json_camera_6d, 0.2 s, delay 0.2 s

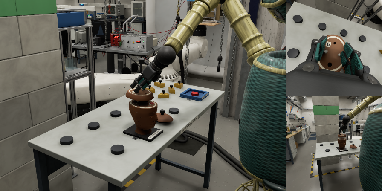R -22 -48 1412, -55 58 60, 56 -28 78, 53. Base. Camera 686, 1 -94 -34
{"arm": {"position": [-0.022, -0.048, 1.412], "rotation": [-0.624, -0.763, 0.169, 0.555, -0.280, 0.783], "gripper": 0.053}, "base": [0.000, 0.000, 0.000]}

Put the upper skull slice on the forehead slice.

{"arm": {"position": [-0.006, -0.031, 1.396], "rotation": [-0.630, -0.759, 0.168, 0.550, -0.283, 0.786], "gripper": 0.043}, "base": [0.000, 0.000, 0.000]}
